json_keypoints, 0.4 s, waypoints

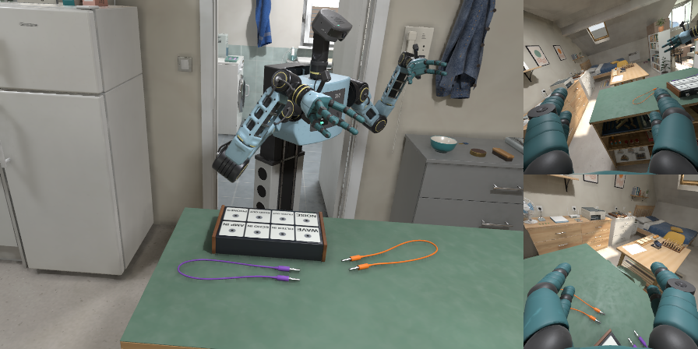R 445 -388 1247, 95 -3 -31, 1 -99 14, 107, tips 19 -61 131, 19 62 132, -19 62 132, -19 -62 132. L 312 347 1292, 72 -69 -7, -68 -67 -29, 112, tips 19 66 131, 19 -66 131, -19 -66 131, -19 66 131. Base. Camera 976 -1209 1534, -64 65 -41, 70 72 5
{"right": {"points": [331.0, -383.9, 1284.5, 444.2, -325.2, 1238.1, 445.5, -450.9, 1255.6], "thumb": [18.6, -61.3, 131.5], "index": [18.6, 61.9, 131.5], "middle": [-18.6, 61.9, 131.5], "ring": [-18.6, -61.8, 131.5]}, "left": {"points": [225.7, 429.8, 1300.1, 266.9, 302.3, 1272.3, 356.5, 390.9, 1310.9], "thumb": [18.6, 66.1, 131.0], "index": [18.6, -66.2, 131.0], "middle": [-18.6, -66.2, 131.0], "ring": [-18.6, 66.2, 131.0]}, "base": [0.0, 0.0, 0.000]}

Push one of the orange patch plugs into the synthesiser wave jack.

{"right": {"points": [378.8, -359.4, 1233.7, 474.5, -312.4, 1161.7, 492.7, -399.0, 1188.8], "thumb": [18.6, -42.7, 128.4], "index": [18.6, 43.3, 130.5], "middle": [-18.6, 43.3, 130.5], "ring": [-18.6, -43.2, 130.5]}, "left": {"points": [226.1, 429.8, 1299.9, 267.4, 302.3, 1272.2, 356.9, 390.8, 1310.8]}}
